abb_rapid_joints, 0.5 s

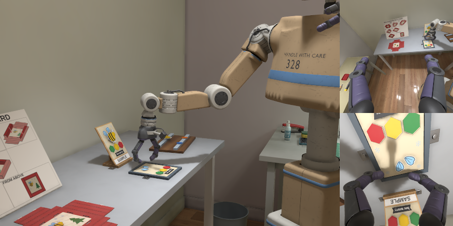R joints 34 10 13 59 2 -89 -37, 481 -425 27, 7 -4 -100, 94 33 5, 51, tips 0 -34 132, 0 33 132. L joints 95 72 -24 142 -79 19 -148, 347 237 537, 67 -58 -46, -71 -67 -21, 126, tips 0 75 146, 0 -74 147. Torso joints 633. Base. Camera 1108 801 484, -51 -84 -19, -86 52 0
T_ROB_R: MoveAbsJ [33.9,10.2,12.9,58.6,1.7,-88.9,-37.2], vmax, fine, tool0;
T_ROB_R: g_MoveTo 51.0;
T_ROB_R: Set_thumb [0.0,-34.4,132.4];
T_ROB_R: Set_index [0.0,33.2,132.2];
T_ROB_L: MoveAbsJ [94.7,71.6,-24.0,142.1,-79.0,19.3,-147.7], vmax, fine, tool0;
T_ROB_L: g_MoveTo 126.1;
T_ROB_L: Set_thumb [0.0,74.6,146.0];
T_ROB_L: Set_index [0.0,-74.1,146.5];
Set_torso [633.0];
Set_base [0.0,0.0,0.0];

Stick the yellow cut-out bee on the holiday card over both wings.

T_ROB_R: MoveAbsJ [6.8,12.9,17.3,97.1,1.9,-84.0,-38.5], vmax, fine, tool0;
T_ROB_R: g_MoveTo 51.8;
T_ROB_R: Set_thumb [0.0,-34.2,132.7];
T_ROB_R: Set_index [0.0,33.6,132.3];
T_ROB_L: MoveAbsJ [94.6,71.5,-24.1,141.9,-79.0,19.1,-147.8], vmax, fine, tool0;
Set_base [0.0,0.1,0.0];
